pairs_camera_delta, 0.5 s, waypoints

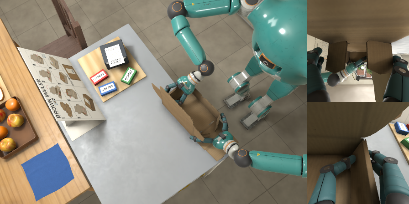R 75 -12 1289, -68 59 42, -60 -79 14, 15, tips 0 -12 141, 12 21 146, -12 18 146. L 247 113 1227, -44 -46 77, -83 53 -16, 126, tips 0 89 137, 12 -87 138, -12 -88 138. Base. Camera 2018, -8 -36 -93

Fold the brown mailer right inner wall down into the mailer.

R: position x=-2 y=+2 z=+17 rotation rx=+2.4 ry=+0.8 rz=-0.7 grip=-15 thumb thumb_x=+0 thumb_y=+15 thumb_z=-6 index index_x=+0 index_y=-20 index_z=-7 middle middle_x=+0 middle_y=-18 middle_z=-6 | L: position x=-5 y=-4 z=+2 rotation rx=+0.0 ry=-0.5 rz=-3.0 thumb thumb_x=+0 thumb_y=+0 thumb_z=-1 index index_x=+0 index_y=+0 index_z=+0 middle middle_x=+0 middle_y=-1 middle_z=-1 | base forward=+0 left=+0 turn_left=+0.0
